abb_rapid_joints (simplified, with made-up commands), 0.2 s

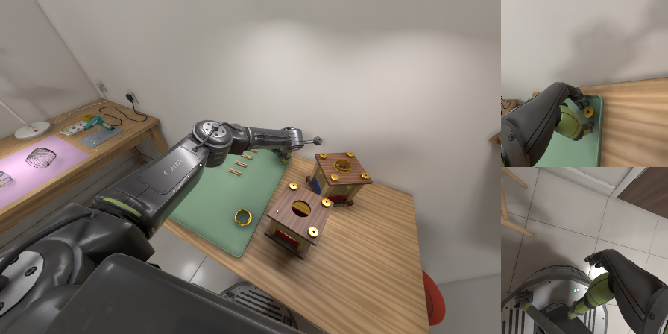R joints -35 14 -5 41 -92 8 -133, -63 -312 445, 37 52 -77, -38 -67 -64, 96, tips 15 -12 123, 21 106 124, 4 106 125, -13 107 122, -28 104 102. L joints 83 3 -111 48 59 -61 86, 663 61 870, -1 0 -100, -92 -40 1, 32, tips 15 -24 124, 23 -70 125, 6 -71 124, -10 -40 66, -21 -39 59. Torso joints 456. Base. Head 19 48. Camera 96 24 1424, 63 22 -74, 32 -95 0
T_ROB_R: MoveAbsJ [-35.2,13.9,-4.9,41.2,-92.3,8.2,-133.3], v10, fine, tool0;
T_ROB_R: g_MoveTo 96.0;
T_ROB_R: Set_thumb [15.0,-12.0,123.1];
T_ROB_R: Set_index [21.1,105.7,124.2];
T_ROB_R: Set_middle [4.0,106.4,125.3];
T_ROB_R: Set_ring [-12.5,106.7,121.6];
T_ROB_R: Set_little [-28.1,104.4,102.2];
T_ROB_L: MoveAbsJ [82.6,2.5,-110.7,47.9,59.2,-61.2,86.0], v10, fine, tool0;
T_ROB_L: g_MoveTo 32.1;
T_ROB_L: Set_thumb [15.0,-23.8,123.7];
T_ROB_L: Set_index [23.3,-70.4,124.8];
T_ROB_L: Set_middle [6.2,-71.3,124.3];
T_ROB_L: Set_ring [-9.8,-40.3,65.7];
T_ROB_L: Set_little [-21.4,-39.4,59.4];
Set_torso [456.5];
Set_base [0.0,0.0,0.0];
Set_head [18.8,48.0];

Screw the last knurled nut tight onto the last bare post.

T_ROB_R: Set_index [21.1,105.6,124.3];
T_ROB_R: Set_ring [-12.6,106.7,121.6];
T_ROB_L: MoveAbsJ [81.9,1.2,-110.5,45.5,59.3,-60.8,85.2], v50, fine, tool0;
T_ROB_L: g_MoveTo 22.2;
T_ROB_L: Set_thumb [16.0,-34.3,121.8];
T_ROB_L: Set_index [22.8,-65.8,124.4];
T_ROB_L: Set_middle [6.3,-67.0,124.0];
T_ROB_L: Set_ring [-9.8,-40.3,63.7];
T_ROB_L: Set_little [-20.9,-39.3,57.5];
Set_base [0.1,-0.1,0.0];
